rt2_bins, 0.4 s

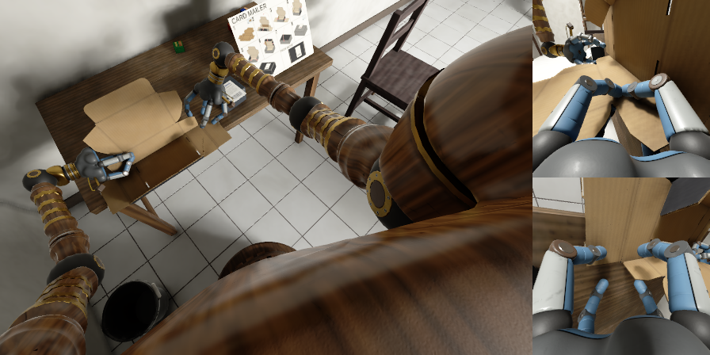R 797 -91 842, -8 55 -83, 42 78 47, 81, tips 0 -48 177, 52 0 179, 0 52 179, -52 0 179. L 751 231 853, 16 -93 -34, -73 12 -67, 6, tips 0 13 169, 10 1 167, -3 -13 169, -11 -1 168. Base. Camera 88 -28 1633, 37 -20 -91, -47 -88 0

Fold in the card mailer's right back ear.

0 119 130 130 131 104 167 138 128 126 128 128 128 128 128 128 128 128 128 128 128 128 128 128 128 128 255 128 128 128 128 128 128 128 128 128 128 128 128 128 128 128
